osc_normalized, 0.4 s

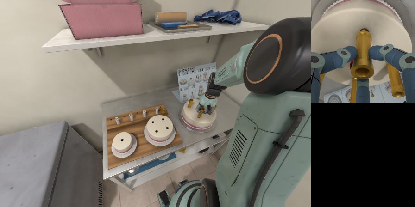R 359 -264 168, 11 -11 -99, 90 43 5, 18, tips 0 -17 146, 15 8 146, -15 8 146. Base. Head -21 45. Camera 48 181 683, 66 -25 -71, -36 -93 0

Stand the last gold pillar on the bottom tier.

[0.002, -0.002, -0.113, 0.000, 0.000, 0.000, 0.96, 0.000, 0.000, 0.000, 0.000, 0.000, 0.000, 0.000, 0.000, 0.000, 0.000, 0.000, 0.000, 0.000, 0.000]
